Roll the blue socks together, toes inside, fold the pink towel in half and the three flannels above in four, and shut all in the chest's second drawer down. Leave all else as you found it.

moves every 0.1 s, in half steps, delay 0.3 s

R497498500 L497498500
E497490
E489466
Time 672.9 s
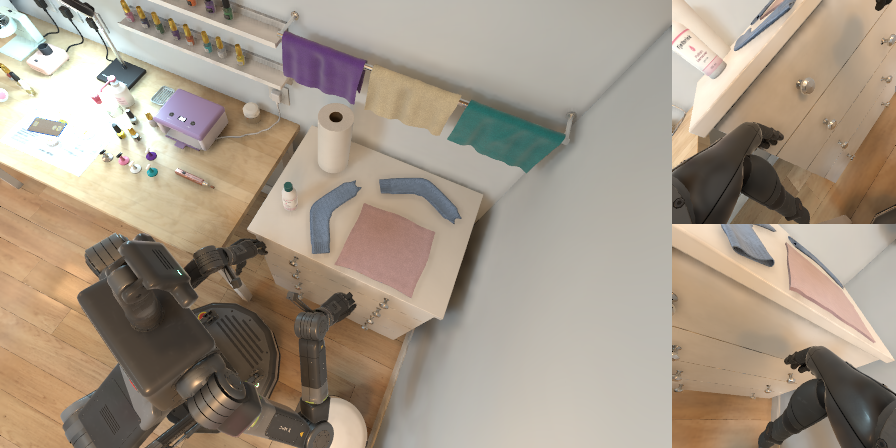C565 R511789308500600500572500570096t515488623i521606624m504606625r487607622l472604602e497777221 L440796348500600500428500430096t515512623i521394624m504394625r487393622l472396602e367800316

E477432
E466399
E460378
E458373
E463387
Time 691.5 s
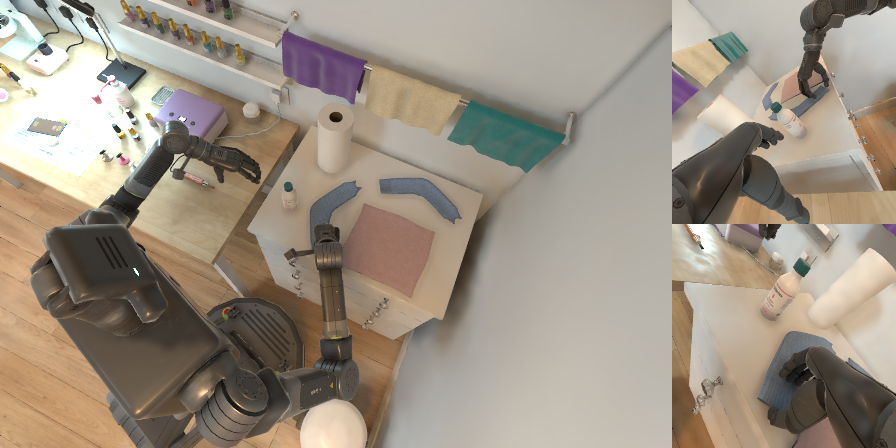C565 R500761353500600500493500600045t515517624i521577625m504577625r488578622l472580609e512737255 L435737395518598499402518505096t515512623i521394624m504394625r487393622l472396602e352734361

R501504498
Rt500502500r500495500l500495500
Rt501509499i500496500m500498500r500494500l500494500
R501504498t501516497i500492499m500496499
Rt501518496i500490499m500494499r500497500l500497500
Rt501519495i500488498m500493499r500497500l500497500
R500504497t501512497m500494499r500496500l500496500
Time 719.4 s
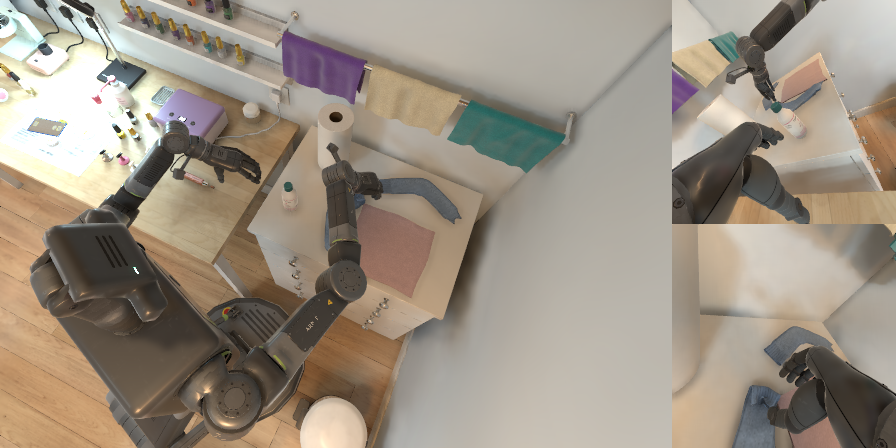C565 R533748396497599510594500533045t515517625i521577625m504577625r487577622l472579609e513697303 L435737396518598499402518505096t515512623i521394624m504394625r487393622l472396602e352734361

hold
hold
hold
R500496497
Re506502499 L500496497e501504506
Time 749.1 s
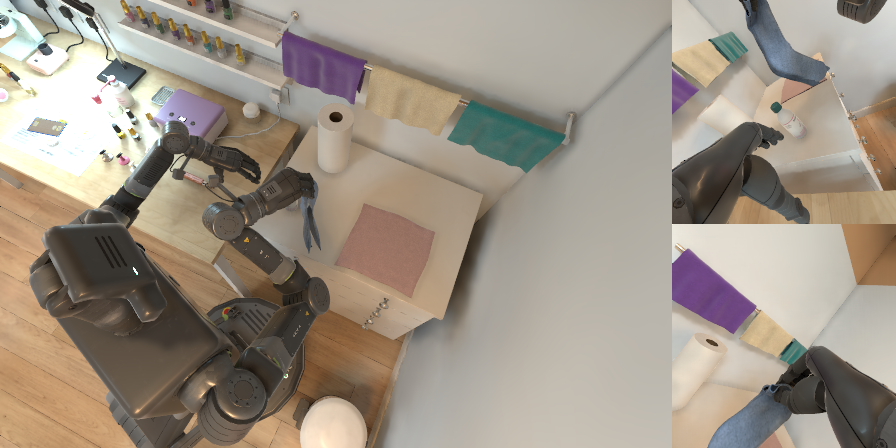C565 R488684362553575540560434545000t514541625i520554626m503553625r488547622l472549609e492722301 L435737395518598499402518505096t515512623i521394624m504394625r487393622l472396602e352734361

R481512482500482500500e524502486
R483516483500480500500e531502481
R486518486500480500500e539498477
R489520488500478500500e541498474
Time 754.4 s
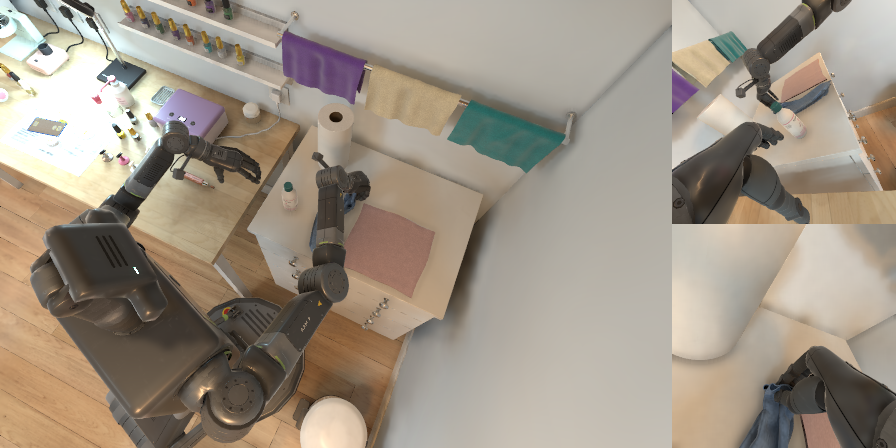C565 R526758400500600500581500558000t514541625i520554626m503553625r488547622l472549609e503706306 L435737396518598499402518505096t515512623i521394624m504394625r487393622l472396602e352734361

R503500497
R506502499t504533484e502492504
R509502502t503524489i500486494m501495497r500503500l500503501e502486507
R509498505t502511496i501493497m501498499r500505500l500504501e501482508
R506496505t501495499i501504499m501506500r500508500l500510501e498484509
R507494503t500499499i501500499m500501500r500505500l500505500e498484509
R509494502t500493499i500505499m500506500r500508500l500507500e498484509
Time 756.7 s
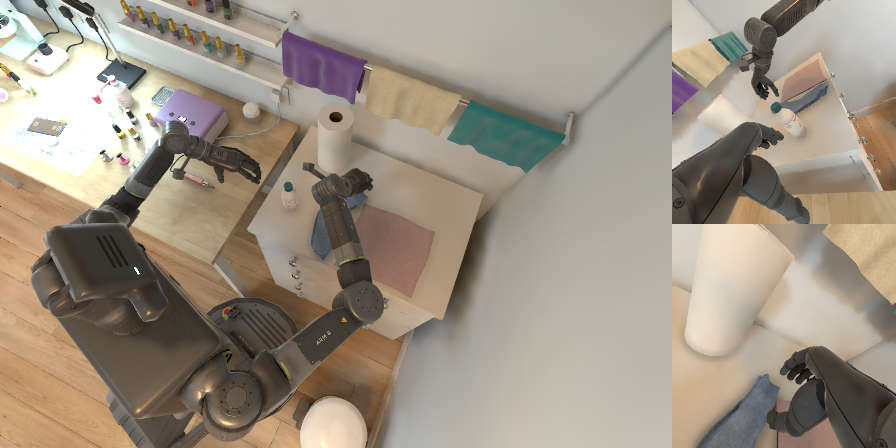C565 R522742392509599512566485574054t515512624i521581625m504582625r488582621l472584610e522700293 L435737396518598499402518505096t515512623i521394624m504394625r487393622l472396602e352735361

R470498429508476496500e532510428
R471504430508474496500
R473506432511474496500
R473510432509474495500
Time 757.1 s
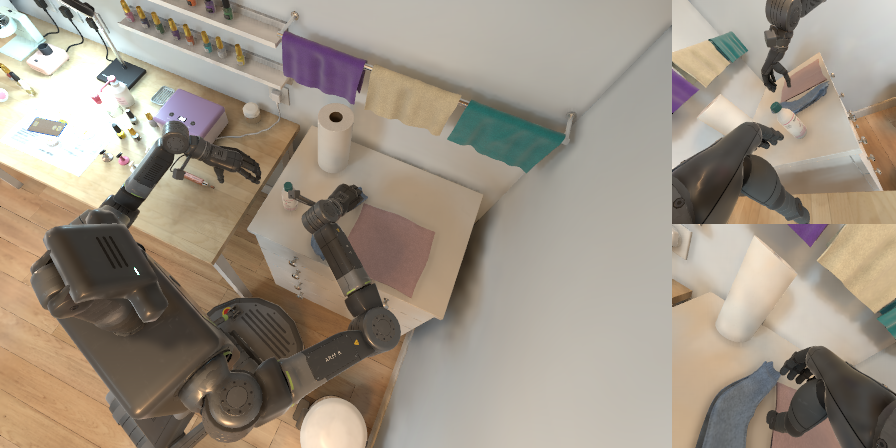C565 R515740377512598518552478582055t515512624i521581625m504582625r488582621l472584610e531702278 L435737396518598499402518505096t515512623i521394624m504394625r487393622l472396602e352735361

R476512434508476496500
R478516438508478496500
R483516448507480498500
R487512462506486499500e508498452
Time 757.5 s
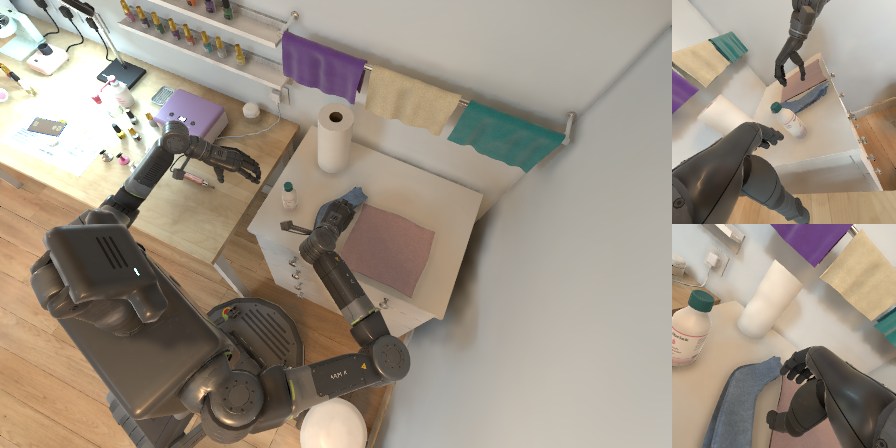C565 R509741364511596527536471588055t515512624i521581625m504582625r488582621l472584610e536705263 L435737396518598499402518505096t515512623i521394624m504394625r487393622l472396602e352734361

R493508474506490499500
R495506483503494500500
hold
hold
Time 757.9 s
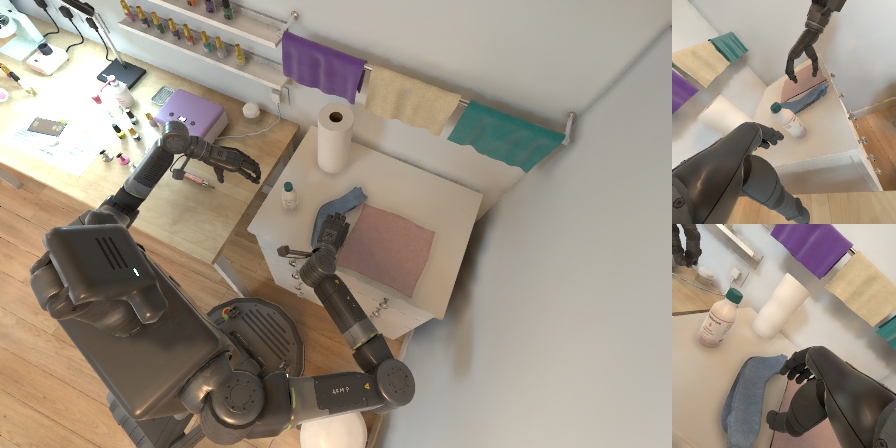C565 R506744355509594533525466591055t515512624i521581625m504582625r488582621l472584610e538706251 L435737395518598499402518505096t515512623i521394624m504394625r487393622l472396602e352734361

hold
hold
hold
R500500500
R502500501
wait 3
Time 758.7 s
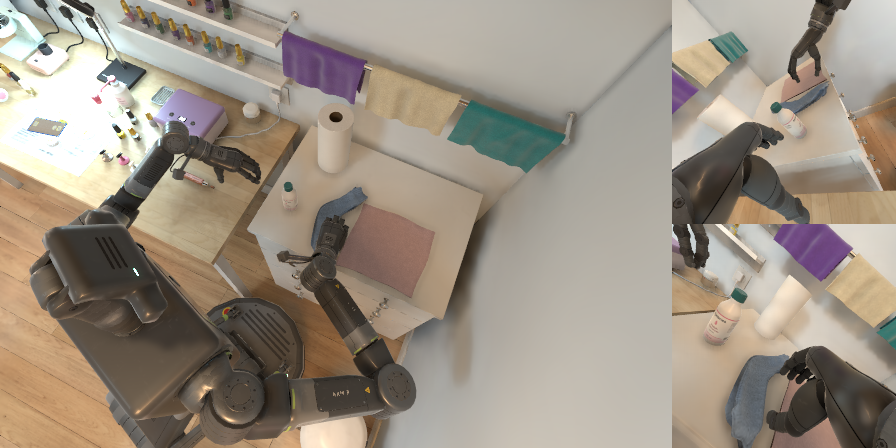C565 R506745354509594533523466591055t515512624i521581625m504582625r488582621l472584610e538706248 L435737395518598499402518505096t515512623i521394624m504394625r487393622l472396602e352734361

R496500492503500500500t500498500i500502500m500501500r500502500l500502500
R491504485
R486508476506498499500m500501500r500501500
R484512472510496498500
R481520466513496497500
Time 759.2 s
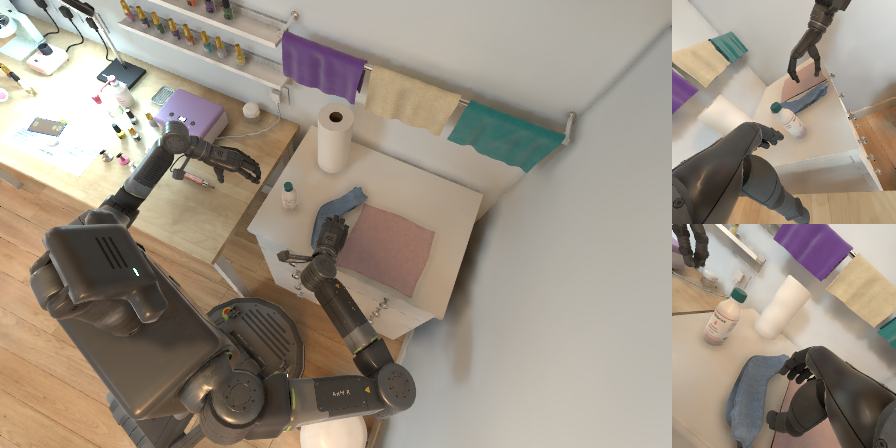C565 R506745354509594534523465591055t515512624i521582625m504582625r488583621l472585610e538706248 L435737395518598499402518505096t515512623i521394624m504394625r487393622l472396602e352734361

R478526464513496497500
R478530470513496497500
R480532476514496496500
R484536485513496497500e481528472
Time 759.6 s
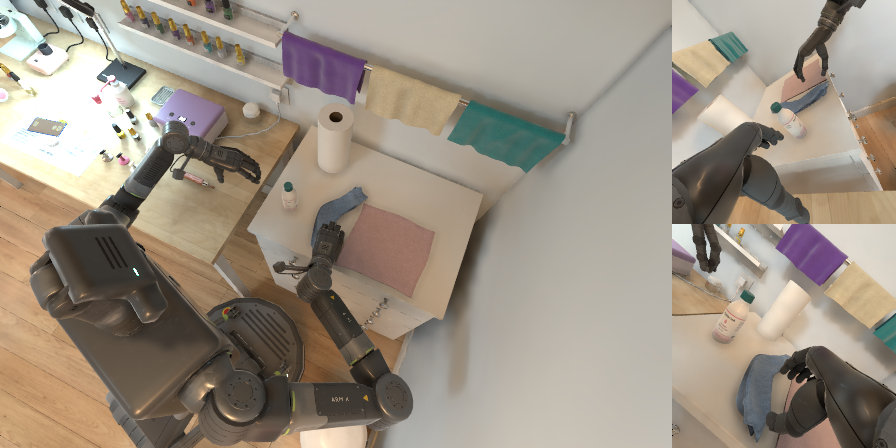C565 R502747349509592539521460589058t515510624i521583625m504583625r487584621l472586610e537710242 L435737395518598499402518505096t515512623i521394624m504394625r487393622l472396602e352734361

R488540490510498498500e482526481
R491538495507500498500
R491534498506500499500
R494526498506500499500
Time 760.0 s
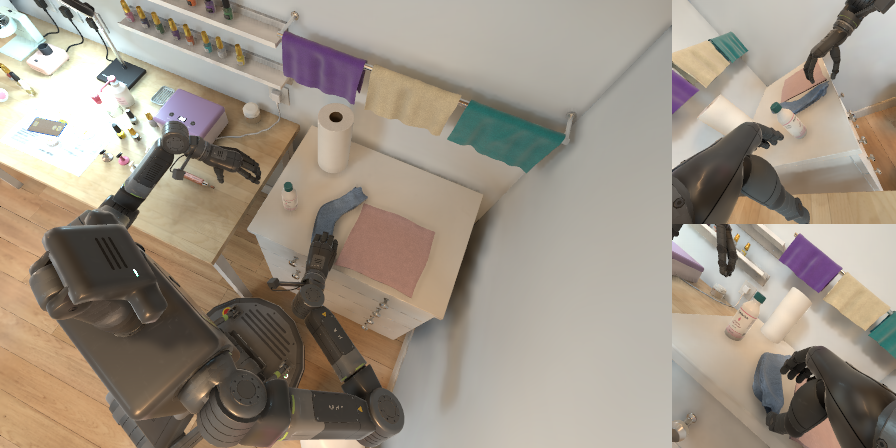C565 R498754345510587547518452586058t515510624i521583625m504583625r487584621l472586610e533716235 L435737395518598499402518505096t515512623i521394624m504394625r487393622l472396602e352734361

R496520499
hold
hold
hold
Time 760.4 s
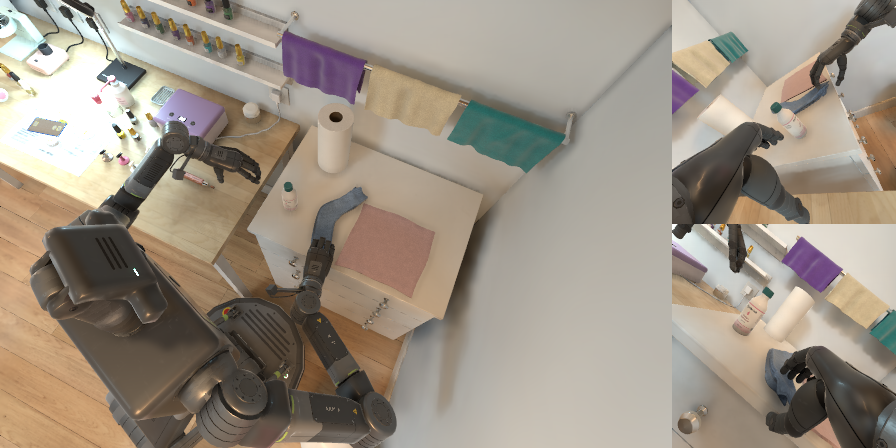C565 R497760344511585551517448584058t515510624i521583625m504583625r487584621l472586610e529720233 L435737395518598499402518505096t515512623i521394624m504394625r487393622l472396602e352734361

R500500500
R500504500
R500506500
R501508498
R503508500
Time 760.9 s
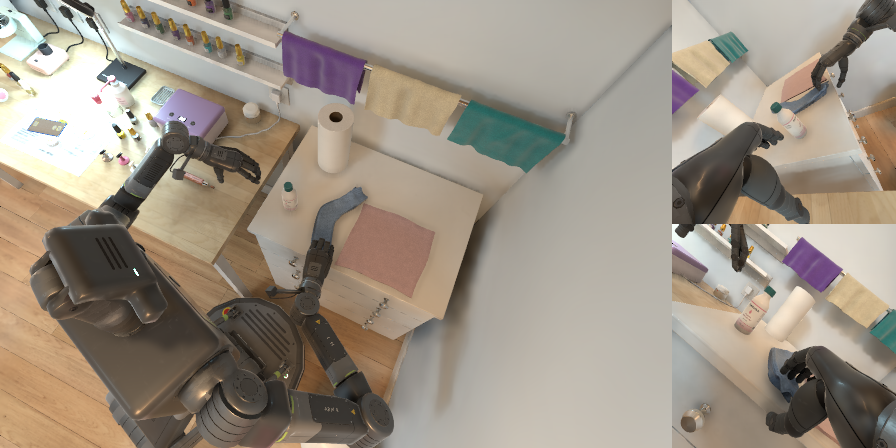C565 R496762344511585552517447583058t515510624i521583625m504583625r487584621l472586610e529721232 L435737395518598499402518505096t515512623i521394624m504394625r487393622l472396602e352734361

R501510498
R500510500
R500510500
R500510500
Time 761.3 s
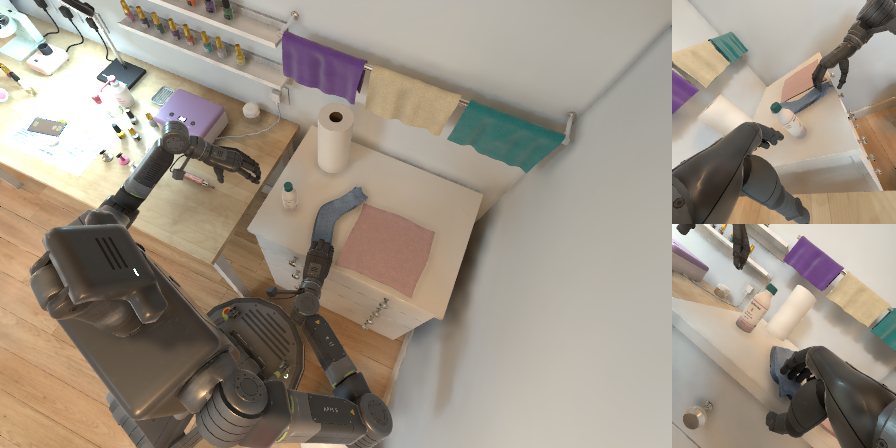C565 R497764344511585552517447583058t515510624i521583625m504583625r487584621l472586610e528722232 L435737395518598499402518505096t515512623i521394624m504394625r487393622l472396602e352734361

R501510498
R501508498
R501510498
R500498500
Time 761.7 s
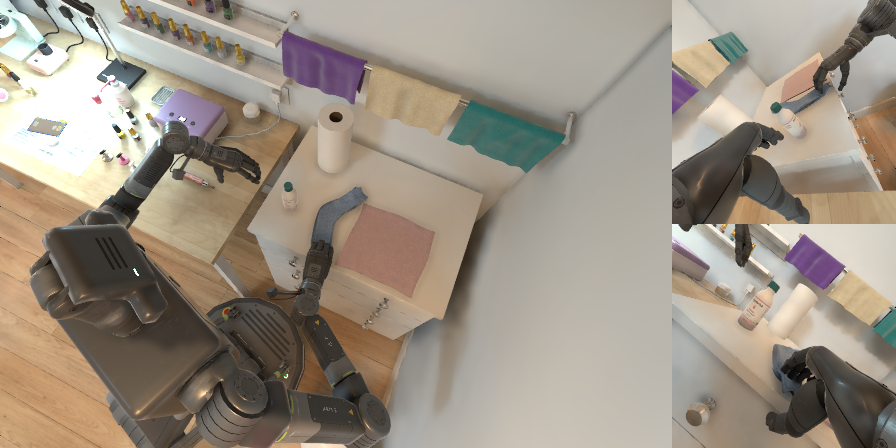C565 R496766344511585552517447583058t515510624i521583625m504583625r487584621l472586610e527723232 L435737395518598499402518505096t515512623i521394624m504394625r487393622l472396602e352734361

hold
R502498501
hold
hold
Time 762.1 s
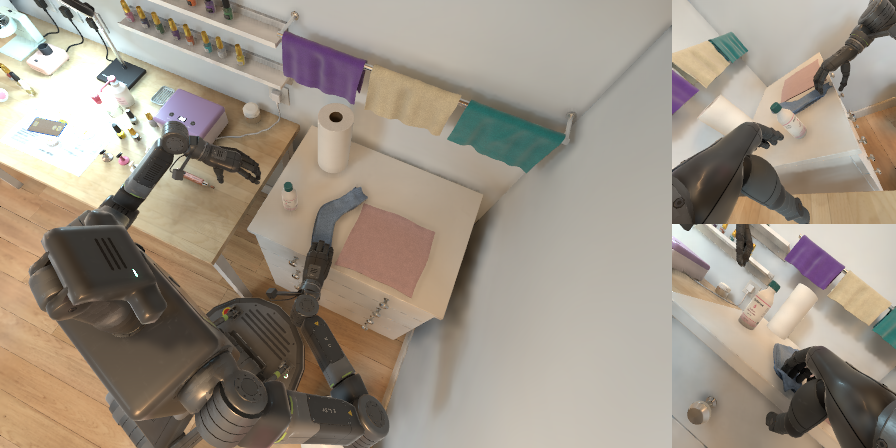C565 R496766344511585552517447583059t515510624i521584625m504584625r487584621l472586610e527724232 L435737395518598499402518505096t515512623i521394624m504394625r487393622l472396602e352734361

Ri500499500
Rt500501500i500498500m500498500r500499500l500499500
R501500498503500500500
R501502496506500499500i500499500m500499500r500497500l500498500
R501502496508500499500t501506500i500497500m500499500r500494500l500495500
R499502494510500498500t500503500m500497500r500498500l500498500
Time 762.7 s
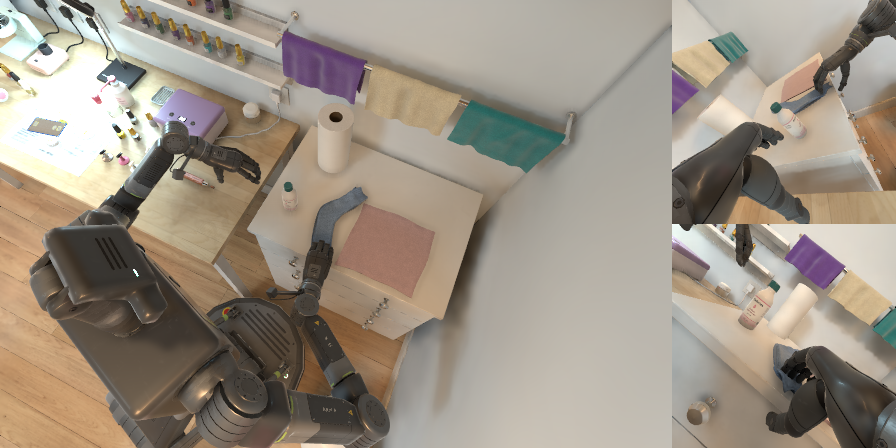C565 R496766344511585552517447583058t515511624i521583625m504583625r488584621l472585610e527723232 L435737395518598499402518505096t515512623i521394624m504394625r487393622l472396602e352734361

R501502493513500497500t500504500m500498500r500496500l500496500
R499504492514500496500t500499500i500499500r500499500l500499500
R500504490515502497500t500501500r500498500l500498500
R498502490515500497500t500506500i500496500m500497500r500497500l500498500
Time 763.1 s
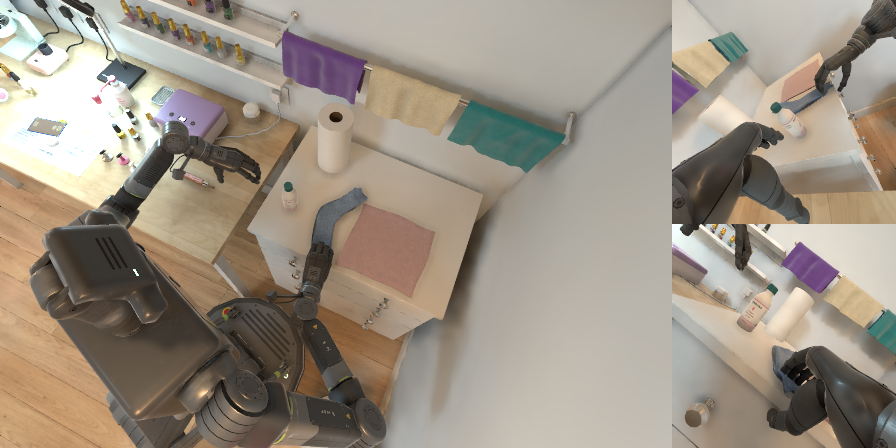C565 R496766344512581557516442580052t515514624i521582625m504582625r488580622l472582610e525725229 L435737395518598499402518505096t515512623i521394624m504394625r487393622l472396602e352734361

R499502492515500497500t500502500i500497500m500496500r500499500l500499500
R499502492515500497500t500504500i500497500m500498500r500498500l500498500
R499502492515500497500t500499500i500499500m500499500r500499500l500501500
R499500492515500497500t500502500i500495500m500495500r500497500l500497500
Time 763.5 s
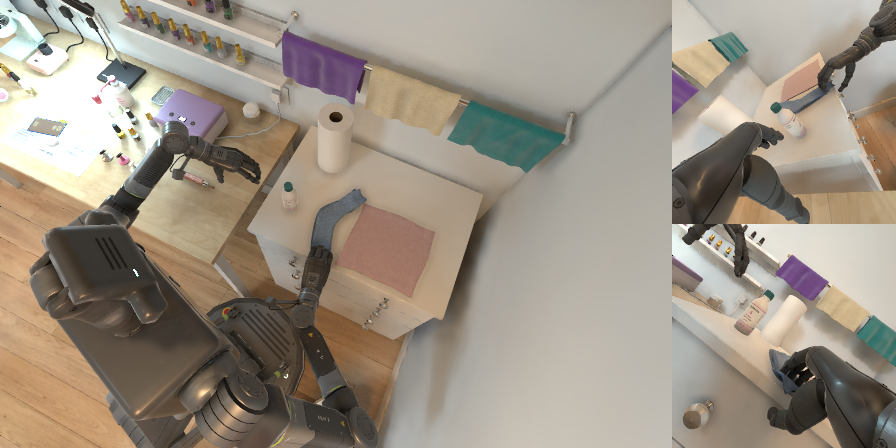C565 R496767342514575565515434573047t515518624i521580625m504580626r488577622l472579610e521728225 L435737395518598499402518505096t515512623i521394624m504394625r487393622l472396602e352734361

R499502492515500497500i500495500r500498500
R499502492515500497500t500506499i500497499m500499499r500497500l500496500
R499502492515500497500t500499500i500499500m500499500r500499500l500501500
R499502492517500498500t500503500i500495500m500495500r500497500l500497500
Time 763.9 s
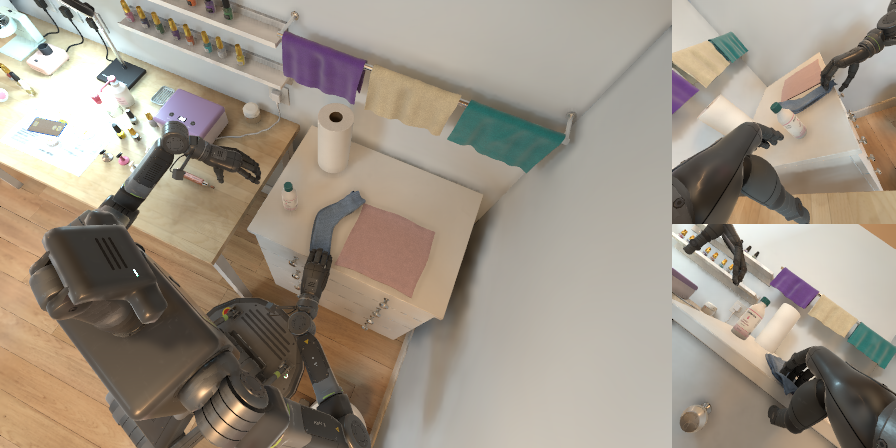C565 R496767341515568572514426566042t515519624i521576626m504576626r488575622l472577610e517731221 L435737395518598499402518505096t515512623i521394624m504394625r487393622l472396602e352734361

R499500492517500498500t500505500i500496500m500497500r500497500
R499500492515500497500t500499500i500499500m500499500r500499500l500500499
R499500492513500497500t500499500i500499500m500499500r500498500l500498500
R499500494510500498500t500506499i500496499m500497499r500496500l500495500
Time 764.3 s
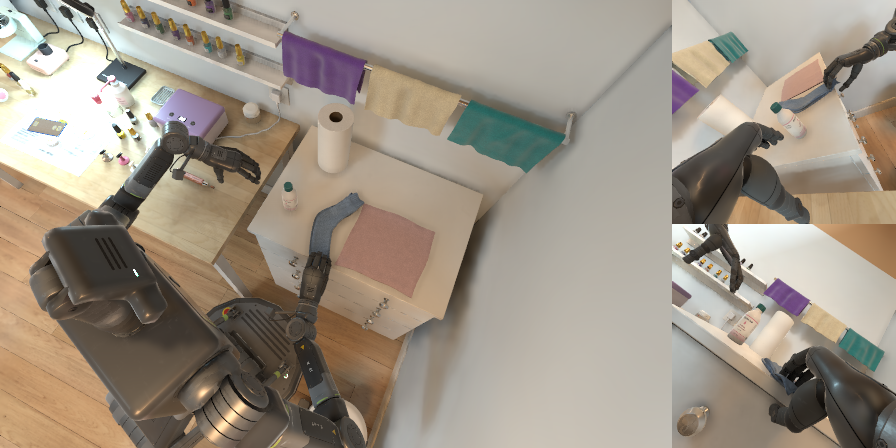C565 R495767339516559579512419558036t515522624i521573625m504573626r488572622l472574610e514732219 L435737395518598499402518505096t515512623i521394624m504394625r487393622l472396602e352734361

R499500494508500499500t500503500i500497500m500496500r500498500l501497500
R500500497507500498500t500504500i500497500m500498500r500497500l501497500
Rt501510498i500494499m500497499r500497500l500497500
Rt501514496i499492498m500495498r500496500
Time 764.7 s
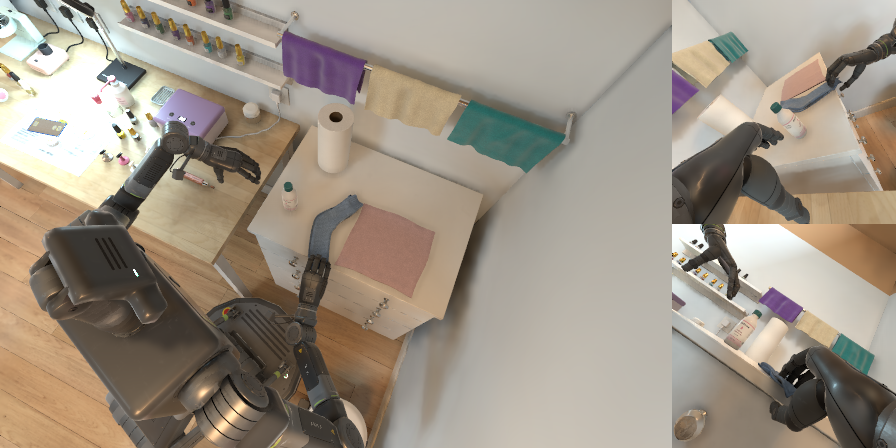C565 R495766338517552584511415551030t515526624i521570625m504571625r488568622l472570609e514733219 L435737395518598499402518505096t515512623i521394624m504394625r487393622l472396602e352734361

Rt501509498m500496499r500497500l500497500
Rt500501500i500497500r500497500
Rt499495502i500499501m500499501l500498500
Rt499494502r500497500l500498500
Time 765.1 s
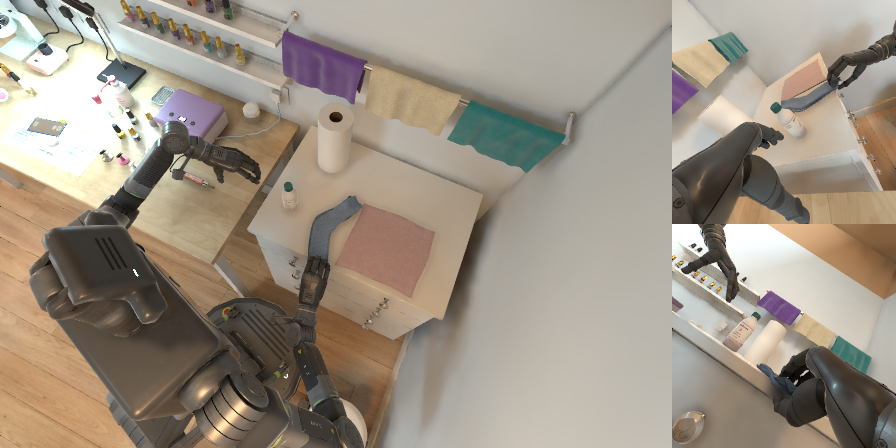C565 R495766338518550585510413549014t516537621i521565624m504567624r488565622l472567609e513733219 L435737395518598499402518505096t515512623i521394624m504394625r487393622l472396602e352734361

Rl500498500
Rt500497501m500498500r500497500l500498500
Rr500497499l500498500
R503502500m500499500r500498499l500499500
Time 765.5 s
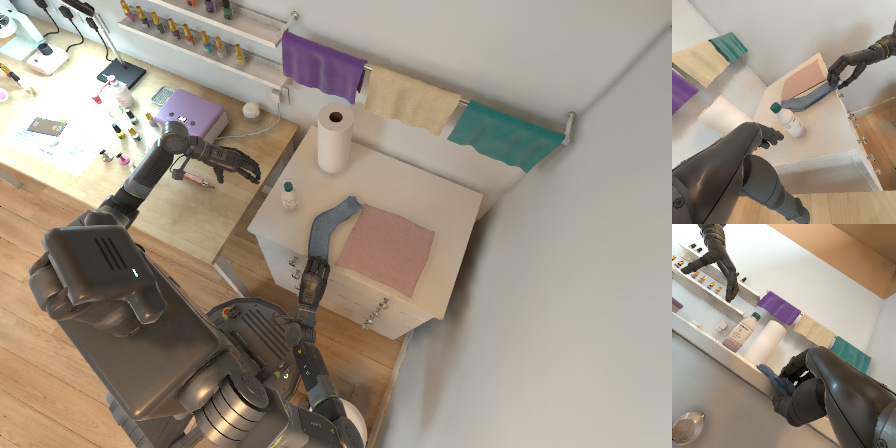C565 R495766338518549585510413548019t515532623i521565625m504566625r487563622l472564609e513733219 L435737395518598499402518505096t515512623i521394624m504394625r487393622l472396602e352734361

Rt500499501r500501499l500504500
R503500500t500501500r500498500l501500500
R502498501t500506498i500496499m500498499r500497500l500499500
R503496503t501513496i500492498m500496499r500496500l500497500
R503494503t502518494i500490497m500494498
R503494503t502520492i500487496m500493498
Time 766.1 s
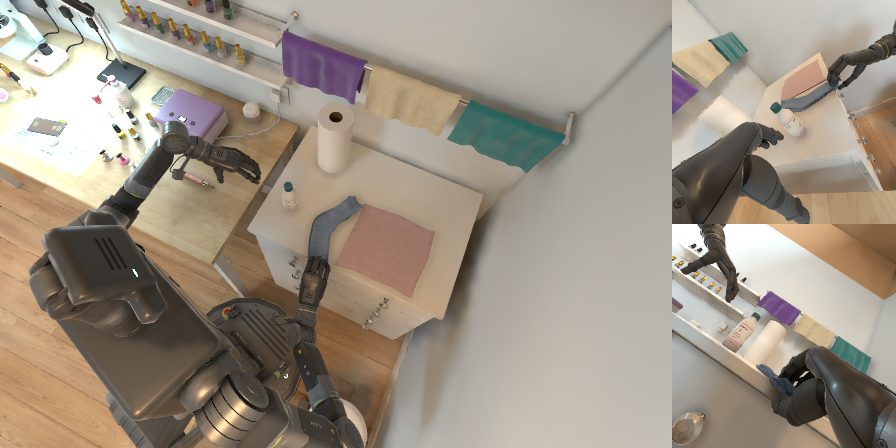C565 R495766338518550585510413549019t515531624i521565625m504566625r487563622l473564609e513733219 L435737395518598499402518505096t515512623i521394624m504394625r487393622l472396602e352734361

R502494501t502517493i499488496m500494498r500498500l500499500
R502494501i499487496m500495498
R502494501t502516492i499486495m501494498r500498500l500498500
R503494503l500498500
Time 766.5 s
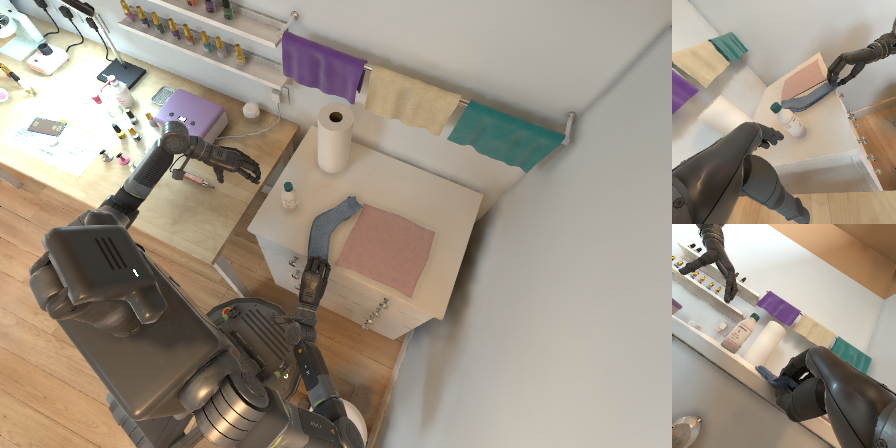C565 R495765338518550585510413549002t516544620i521561624m504561624r487560622l472561609e514733219 L435737395518598499402518505096t515512623i521394624m504394625r487393622l472396602e352734361

Ri500485495r500498500
Rt502517492m500493498l500499500
R500498500
Rr500499499l500499500
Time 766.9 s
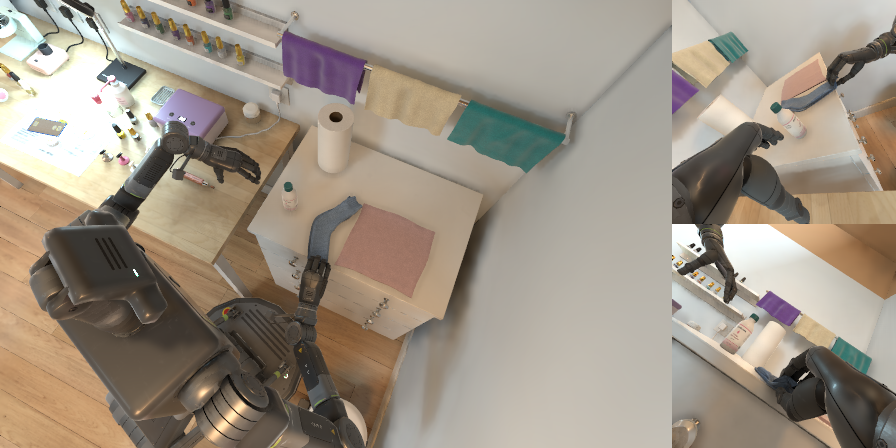C565 R495764339518550585510413549001t516544620i520561625m505561624r487558622l472559609e514732219 L435737395518598499402518505096t515512623i521394624m504394625r487393622l472396602e352734361

Rt502518491i499484494m500493497r500498499l500498500
hold
hold
hold
R502496501496500502500
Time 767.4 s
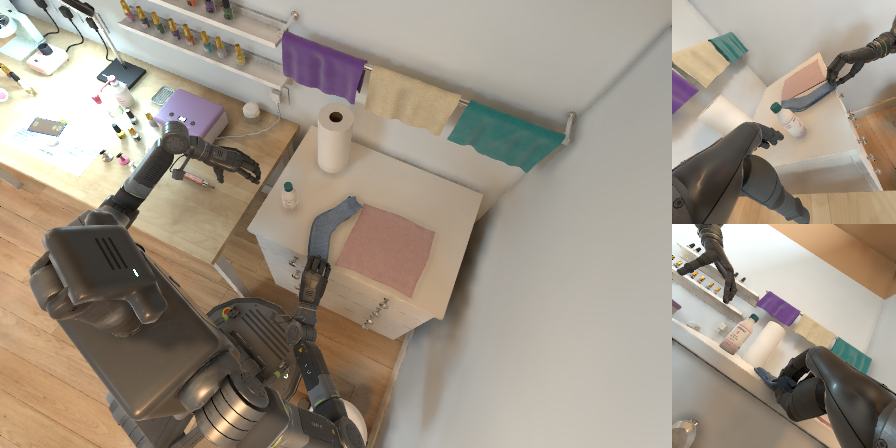C565 R495764339518550585510413549001t516544621i521560625m504560625r487556621l472557609e514732219 L435737395518598499402518505096t515512623i521394624m504394625r487393622l472396602e352734361

R502494501490500502500
R503490503485500503500
R502486504481500505500
R503482505475500505500
R503480505471500507500t502519491
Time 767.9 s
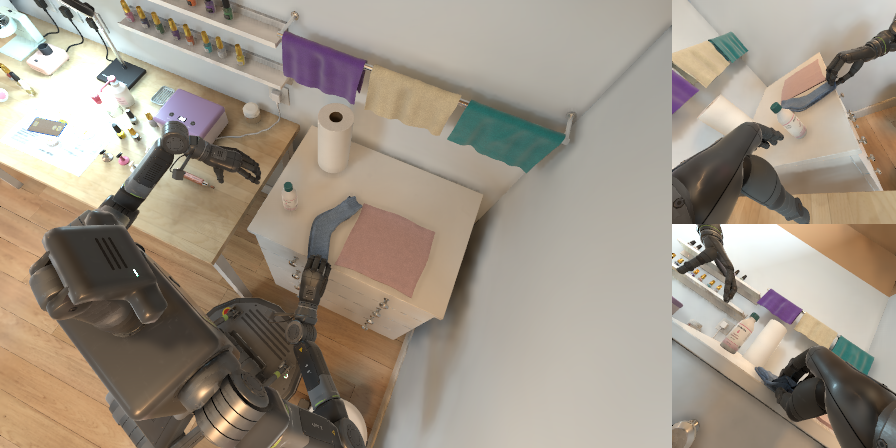C565 R495763339517553583511415552001t516544621i521560625m504560625r487556621l472557609e514732219 L435737395518598499402518505096t515512623i521394624m504394625r487393622l472396602e352734361

R504480508468500508500
R501484508468500508500m501493497
R502488507467500506500
R502490507467500506500
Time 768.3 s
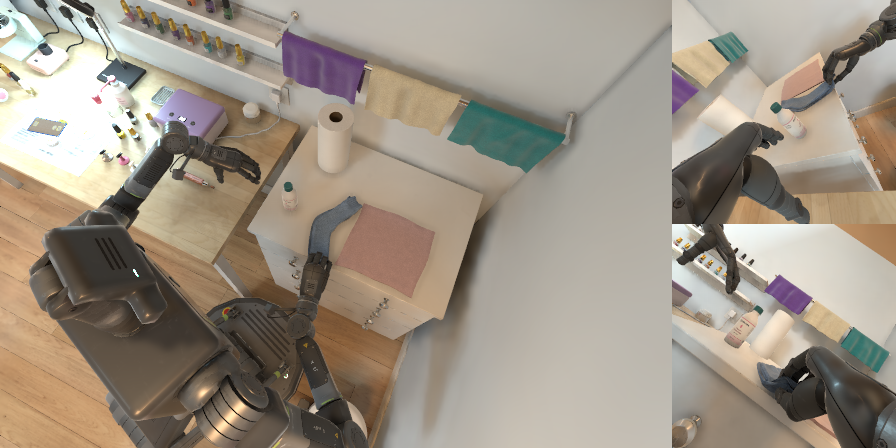C565 R496760339515567572514426566001t516544621i521560625m504560625r487555621l472557609e516730218 L435737395518598499402518505096t515512623i521394624m504394625r487393622l472396602e352734361

R504490508467500506500
R502492510465500508500
R504492508465500508500
R501492508467498509500e536462555
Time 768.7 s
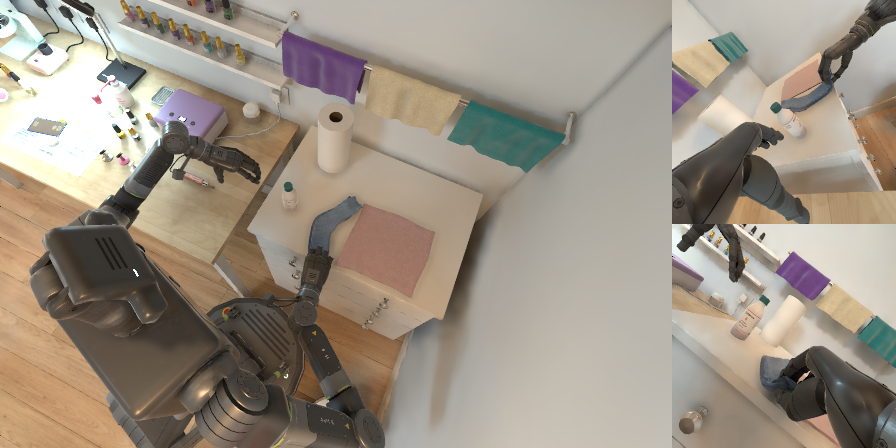C565 R496759341512582556517443580001t516543621i521560625m505560624r487555621l472557609e524725224 L435737395518598499402518505096t515512623i521394624m504394625r487393622l472396602e352734361

R502492507468500508500
R502492510468500508500
R502494510467500506500
R502494510467500506500
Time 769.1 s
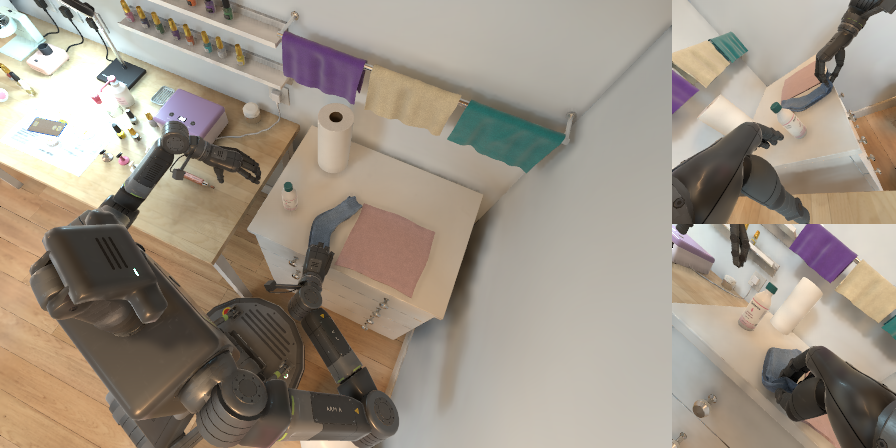C565 R496758342507593536519463591002t516543621i521560625m505559624r487555621l472557609e531718234 L435737395518598499402518505096t515512623i521394624m504394625r487393622l472396602e352734361

R502494510465500508500
R502496510467500509500
R502496510468500508500
R502496510467500506500
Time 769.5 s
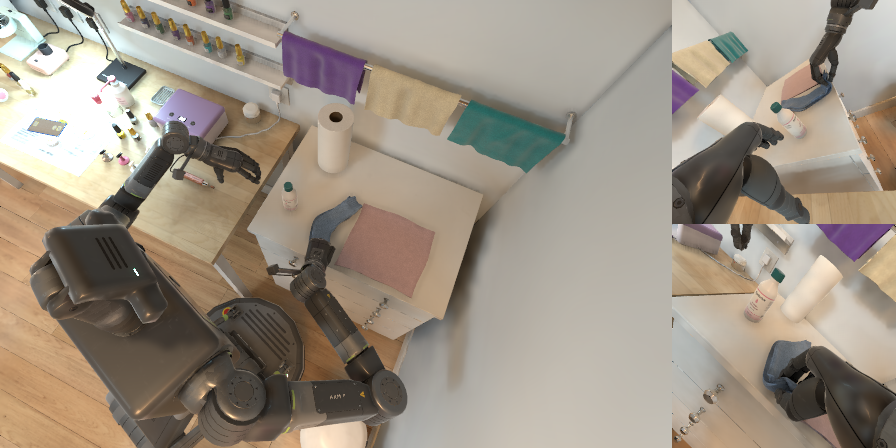C565 R496757343503599515520485597002t516543621i521559625m505559624r487555621l472557609e535713245 L435737395518598499402518505096t515512623i521394624m504394625r487393622l472396602e352734361

R502496510467500506500
R502496510467500506500e500474557
R504498508468500508500e497474554
R504498508468500508500
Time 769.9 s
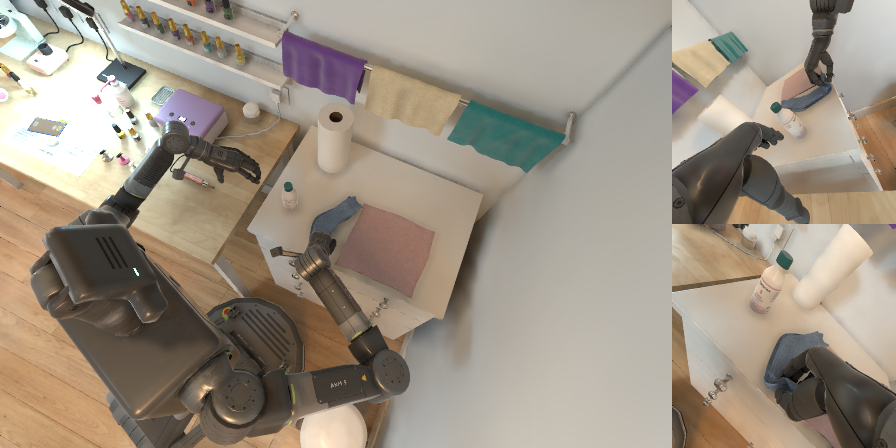C565 R496757344498600492520508598002t516543622i521559625m505559624r487555621l472557609e536708256 L435737395518598499402518505096t515512623i521394624m504394625r487393622l472396602e352734361

R504498508467500506500
R502498510467500506500
R502498510467500506500m500493498
R502500510468500508500
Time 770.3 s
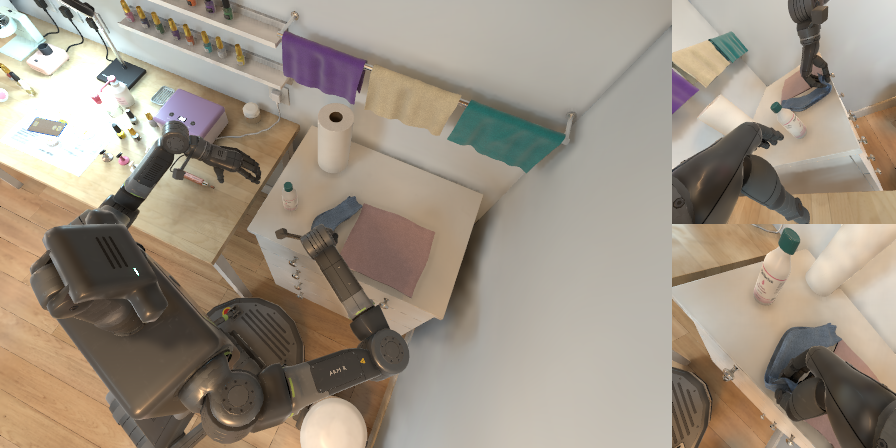C565 R497757345493595470519530593002t516542622i521559625m505559624r487555621l472557609e536704266 L435737396518598499402518505096t515512623i521394624m504394625r487393622l472396602e352734361

R502500510469500506500t502521490r500499500
R502500507469500506500m500493497l500499500
R502500507472498506500i499485495
R502500504476500504500
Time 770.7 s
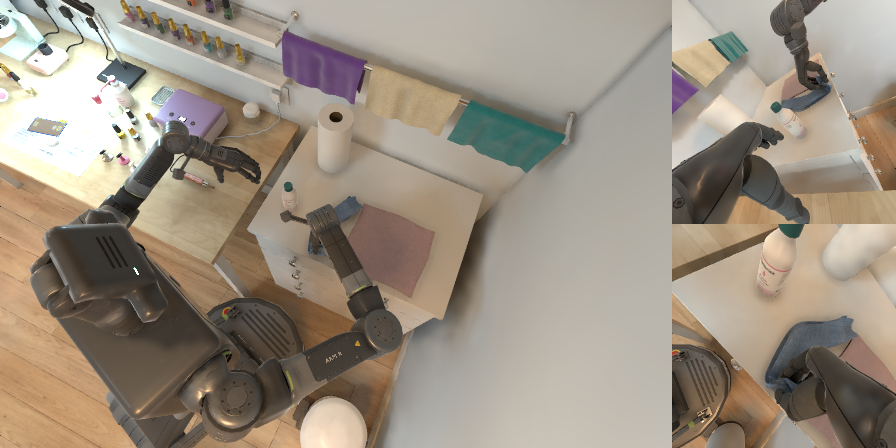C565 R497756346489586450517551584002t516542622i521559625m505559625r487555621l472557609e532701277 L435737396518598499402518505096t515512623i521394624m504394625r487393622l472396602e352734361

R500500503482500503500
R502498501487500503500t502523489i499485494m500493497r500499500
hold
R501498498
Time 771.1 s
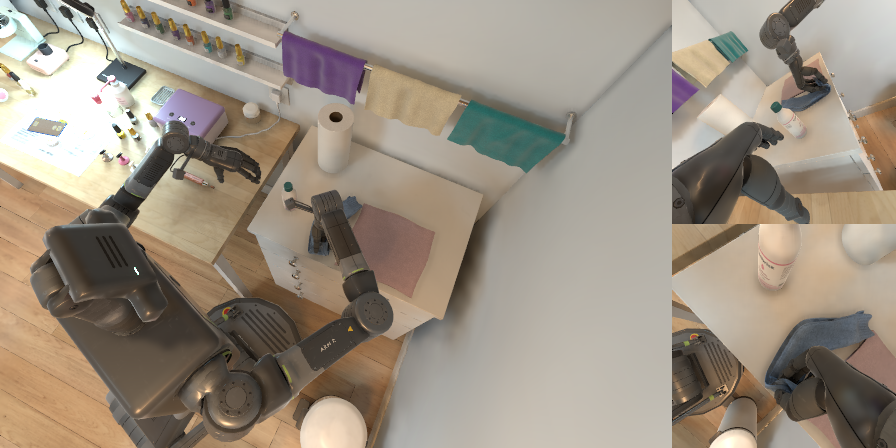C565 R497756347486575435515566573002t516542622i521558625m504558624r487554621l472556609e527700286 L435737396518598499402518505096t515512623i521394624m504394625r487393622l472396602e352734361

hold
Ri499484494l500499500
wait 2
Rm500492497
Rr500499500
